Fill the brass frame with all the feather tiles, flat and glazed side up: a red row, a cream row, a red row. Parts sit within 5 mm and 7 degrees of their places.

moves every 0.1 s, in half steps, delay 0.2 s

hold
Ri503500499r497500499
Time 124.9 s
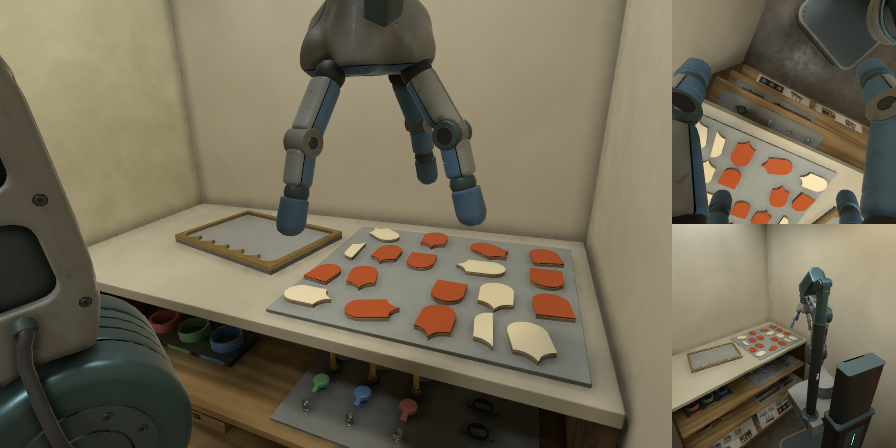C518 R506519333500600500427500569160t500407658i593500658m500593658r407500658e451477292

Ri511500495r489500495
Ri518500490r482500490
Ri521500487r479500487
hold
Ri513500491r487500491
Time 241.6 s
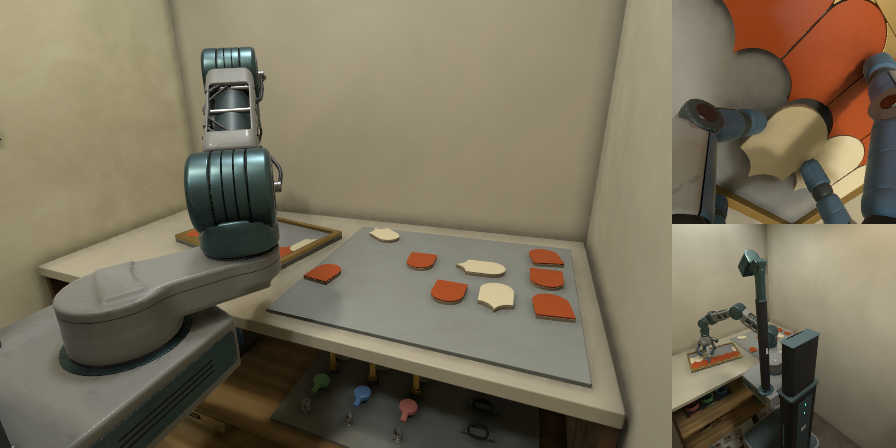C518 R433583504490599507422488561051t500466657i598500655m500536657r401500655e453491434

R488502487
R492500490
hold
hold
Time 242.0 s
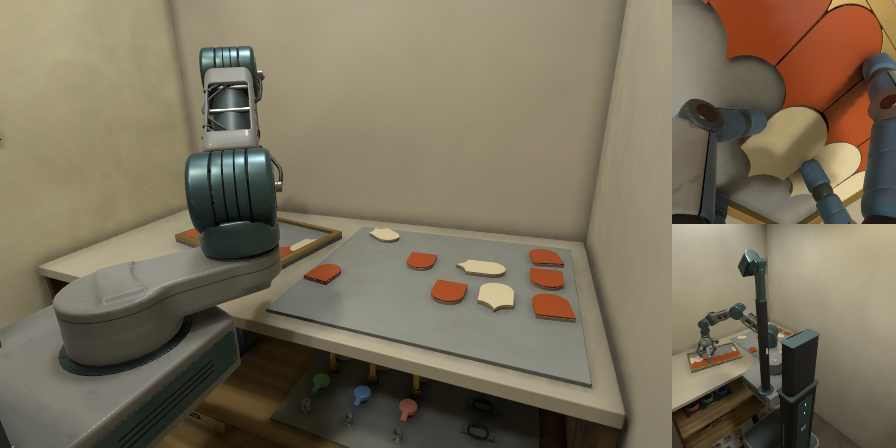C518 R432583502490599507422488561051t500466657i598500656m500536657r401500655e453491433

Rt500506498i499500500m500490497r501500500
Rt500502499i499500500m500497499
Rt500499500i501500500m500501500r499500500
Rt500497500i501500500m500503500r499500500
Rt500495500m500505500
Rt500493500i511500494r488500493
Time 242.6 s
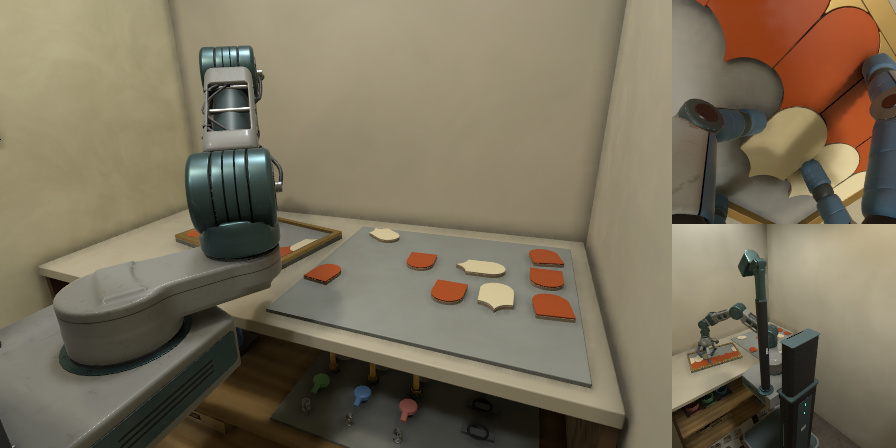C518 R432583502490599507422488561053t500465657i598500655m500538657r401500655e453491433

Rt500494500i514500491r485500491
Rt500494501i518500488r482500488
Ri515500489r486500490
R500498500t500496501i513500490r489500491
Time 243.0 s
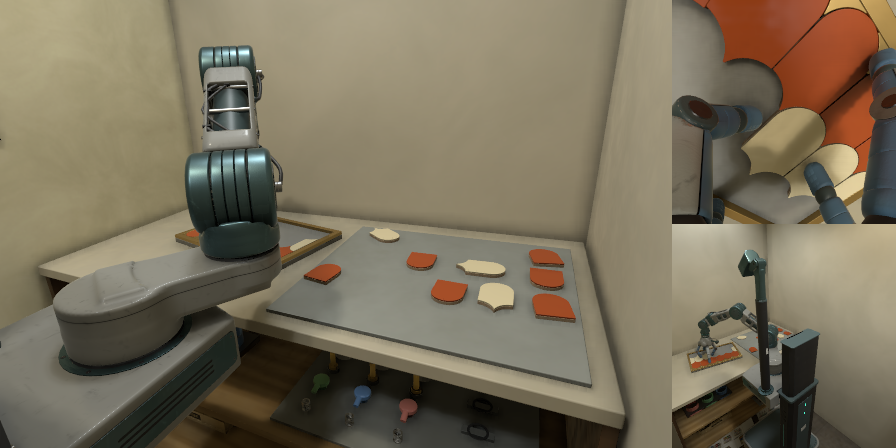C518 R432583502490599507422488561063t500459657i608500650m500542657r391500649e453491433

R500494500r492500494
R500484500
R502474500t500501500
R513470498498496498500t500502500i501500499r499500499
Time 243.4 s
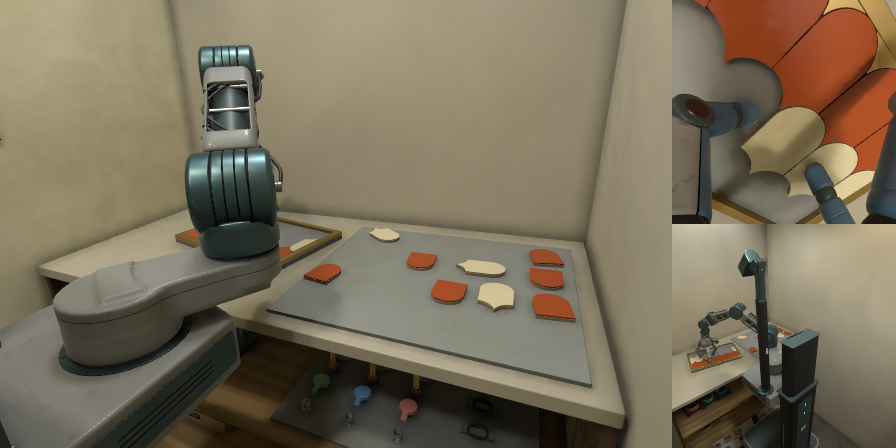C518 R432582502490599507422488561067t500455658i622500639m500542657r378500639e453490432

R529474496498490498500
R557482489498480498500
R585490482498472498500e544500482
R608496478498466498500e555504480
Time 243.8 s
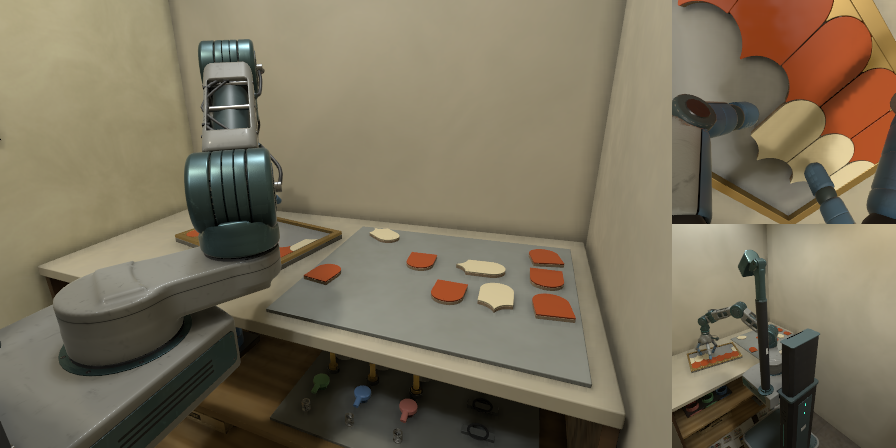C518 R438577501491599506417489555066t500457658i624500638m500542657r376500638e456488430

R619498476498460498500e559506479
R623500475499458496500
R625500476499458496500
R625500476499460494500
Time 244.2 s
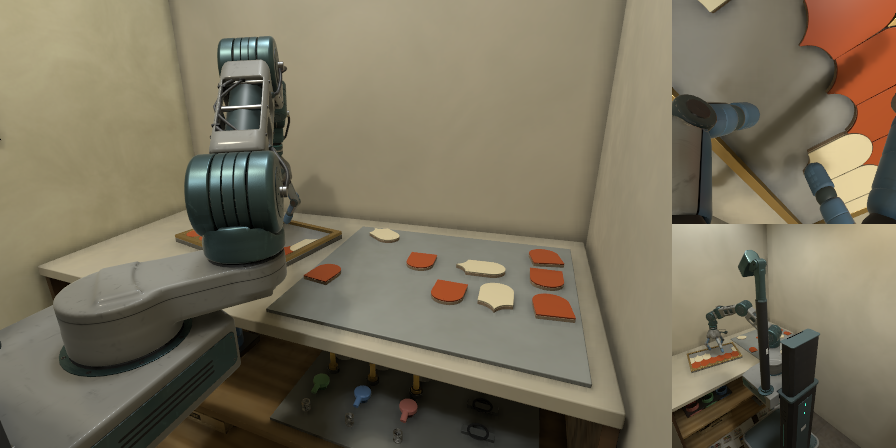C518 R459576497492600503406491533066t500457658i624500638m500542657r376500638e468489426

R623500475499460494500
R623500473499458494500
R625500474501458494500
R625500476501458494500e550522485
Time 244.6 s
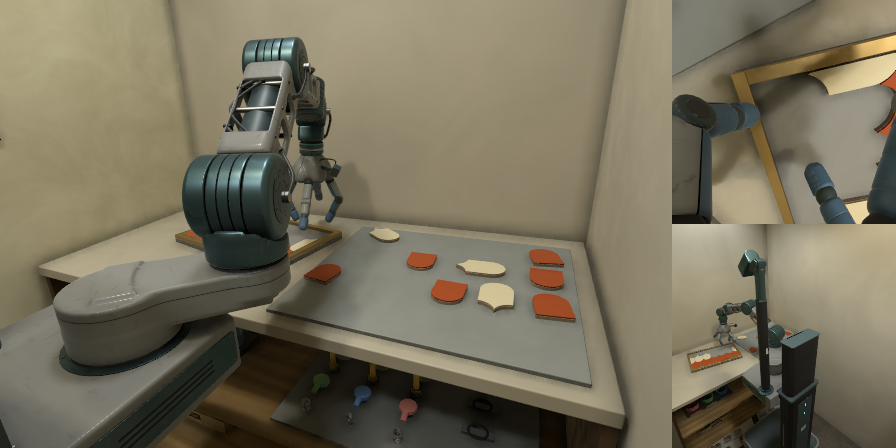C518 R486576491495600500400495503066t500457658i624500638m500542657r376500638e479491423

R621500475501460494500e549526489
R611506477501462496500
R596512480501468496500
R568518487501478496500
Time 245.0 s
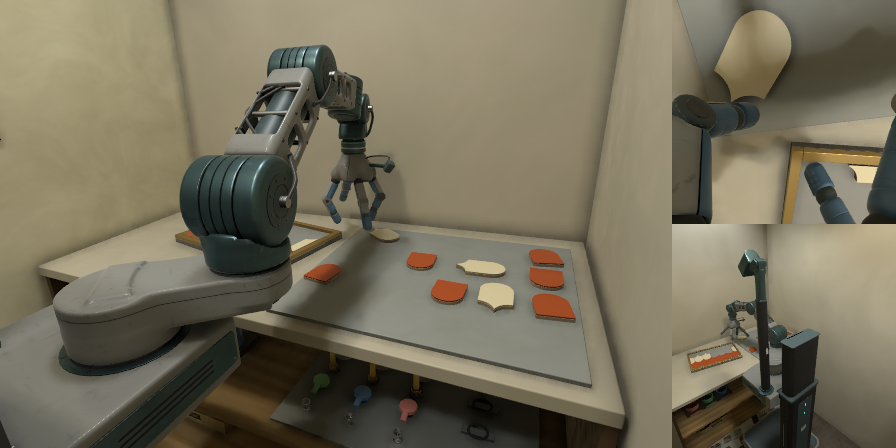C518 R515576485498600500405498469066t500457658i624500638m500542657r376500638e490496420

R540518492501486496500
R517512497
hold
hold
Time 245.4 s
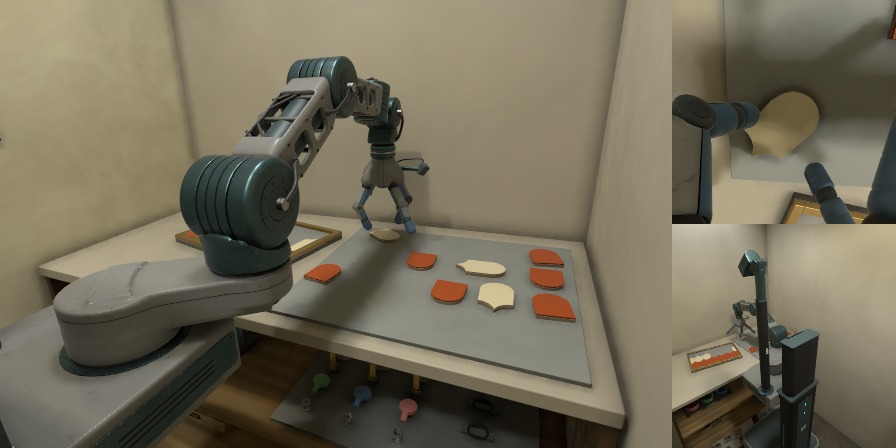C518 R525580483499600500409499457066t500457658i624500638m500542657r376500638e494499420

hold
hold
R500514500t500501500
R500528502t500504499i499500501m500495499r501500501
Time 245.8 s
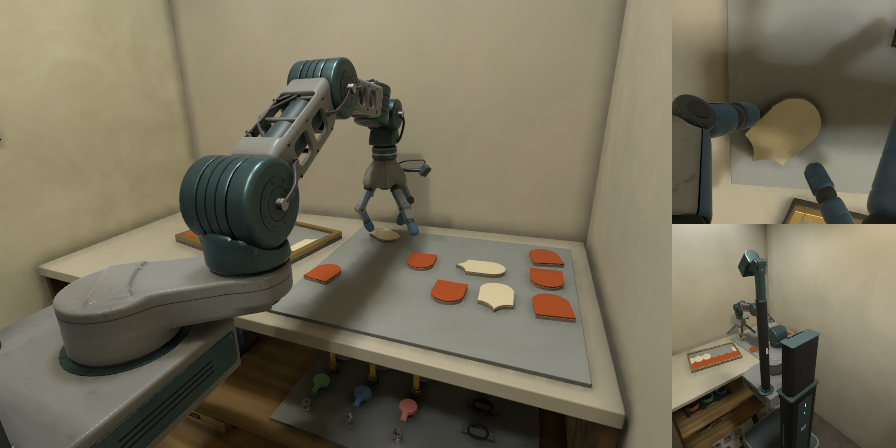C518 R526580483500600500409500458066t500457658i624500638m500542657r376500638e494499420

R500532502t500503500i501500500m500498500r500500499
R498526500t500503499i499500501m500496499r501500500
R498514498t500499500i501500500m500501500r499500499
R500506500t500500501m500500501
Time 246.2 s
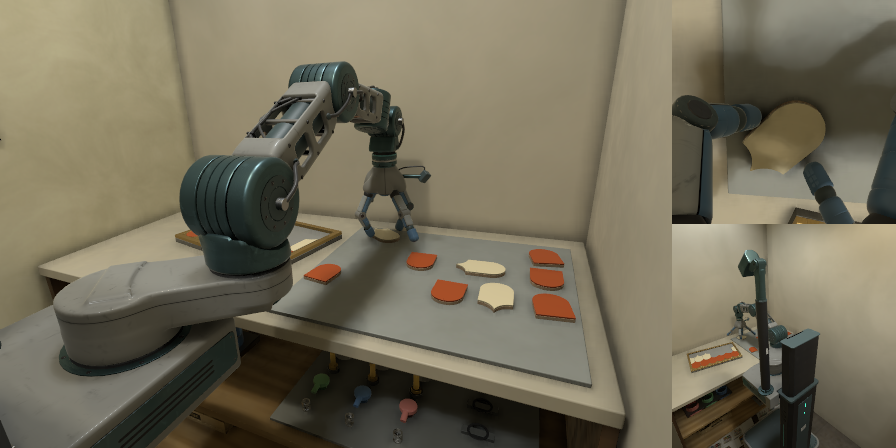C518 R526585483500600500409500458060t500460657i624500638m500540657r377500639e494501421

Rt500500501m500501501
Rt500503499i498500502m500496499r502500502
Rt500507498i495500504m500489497r507500506
Rt500508498i493500506m500487497
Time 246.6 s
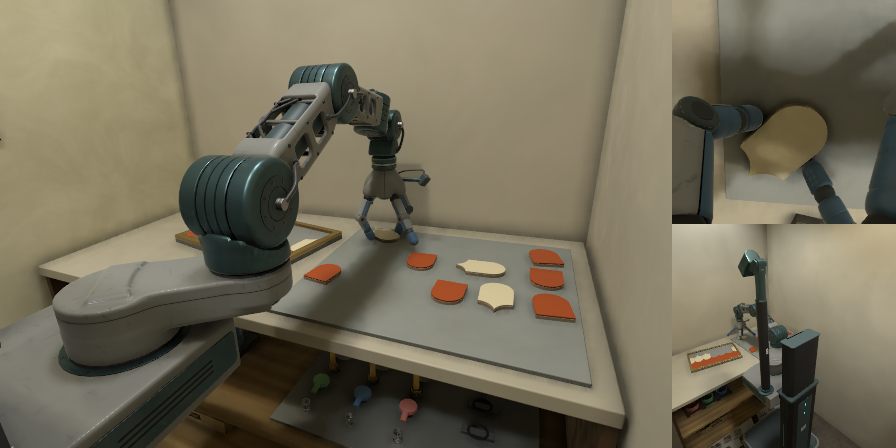C518 R525586483500600500409500458059t500461657i624500638m500539657r376500638e494501421

Ri493500506m500488497r507500506
Rt500506499i493500505r507500505
Rt500507498i493500505m500490497r507500505
Ri493500505r507500505
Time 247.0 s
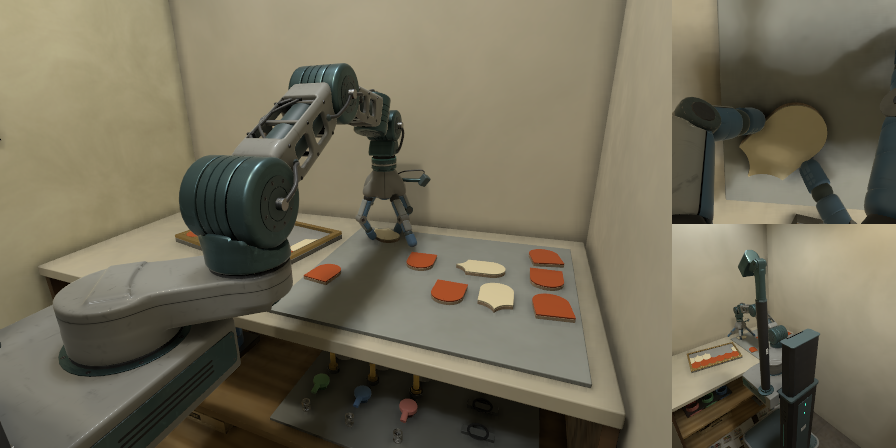C518 R525586483500600500409500458052t500464656i616500645m500535656r383500644e494501421

R500502500i493500505r507500505
R500488500i493500505r507500505
R498474500i493500504r507500504
R487462502500504500500r507500504
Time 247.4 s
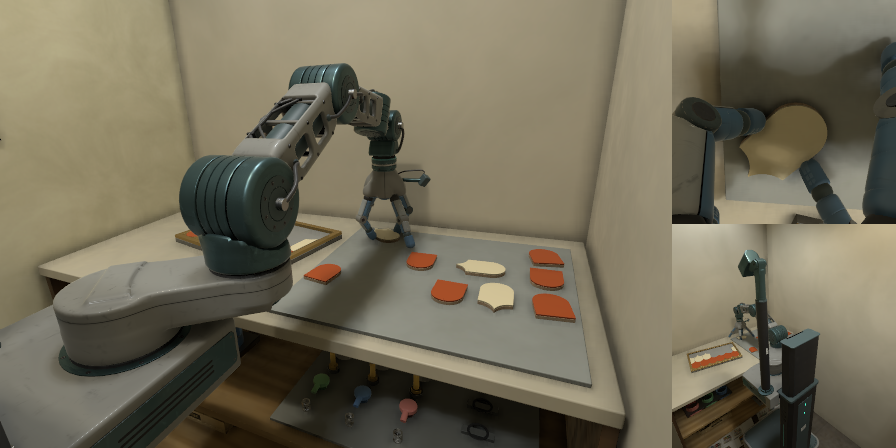C518 R525585483500600500409500458051t500464656i608500651m500535656r392500650e494501421

R471460504500512502500
R441470509499522504500i496500502r505500503
R416482512499532504500i495500502r504500502e468480496
R393490516499540504500
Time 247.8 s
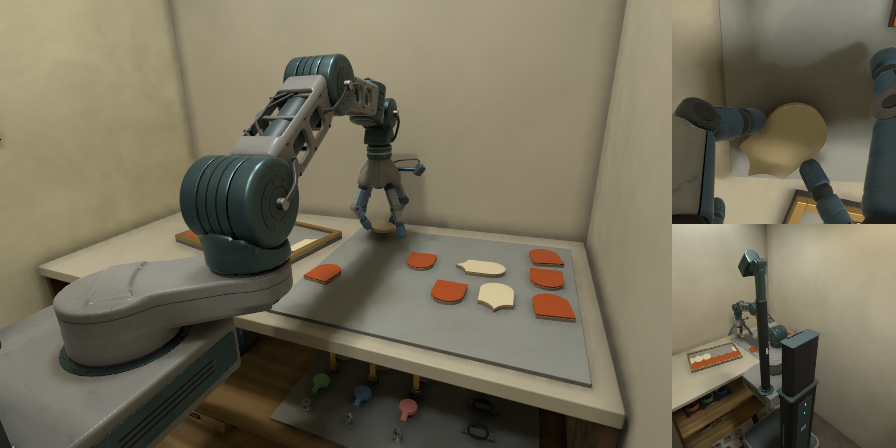C518 R519578484499600500406499466051t500464656i603500653m500535656r398500654e491496420

R380496517499546506500i496500502
R374500518499548506500
R374500518499550506500r502500500
R375498516498550508500
